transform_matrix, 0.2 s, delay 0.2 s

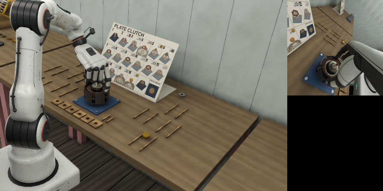R 487 182 95, 1 -1 -100, 11 -99 1, 63, tips 20 9 176, 21 123 178, 9 64 89, -14 61 79, -31 60 72. Base. Camera -298 -812 802, 64 57 -51, 70 -71 7
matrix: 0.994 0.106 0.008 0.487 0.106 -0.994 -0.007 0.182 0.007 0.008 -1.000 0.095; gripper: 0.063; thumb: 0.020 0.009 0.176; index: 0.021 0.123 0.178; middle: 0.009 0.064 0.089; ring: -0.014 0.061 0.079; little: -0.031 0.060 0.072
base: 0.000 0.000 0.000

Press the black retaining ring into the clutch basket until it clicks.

matrix: 0.994 0.105 0.007 0.487 0.105 -0.994 -0.010 0.181 0.006 0.011 -1.000 0.103; gripper: 0.067; thumb: 0.020 0.006 0.176; index: 0.020 0.126 0.178; middle: 0.009 0.063 0.089; ring: -0.014 0.062 0.079; little: -0.031 0.059 0.072
